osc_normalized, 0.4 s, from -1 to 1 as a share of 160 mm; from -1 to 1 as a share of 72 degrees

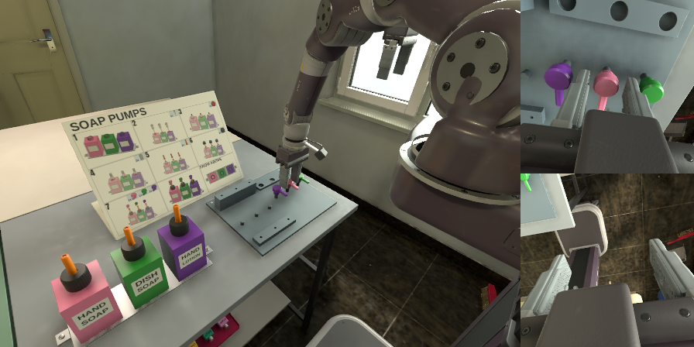R 349 -276 361, 0 0 -100, 0 -100 0, 94. L 456 -12 42, 0 0 -100, -2 -100 0, 41. Base. Camera 35 536 519, 59 -59 -55, -68 -73 5

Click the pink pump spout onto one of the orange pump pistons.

[0.000, 0.000, 0.000, 0.000, 0.000, 0.000, -1.00, 0.002, 0.001, 0.001, 0.000, 0.000, 0.000, 0.98, 0.000, 0.000, 0.000]
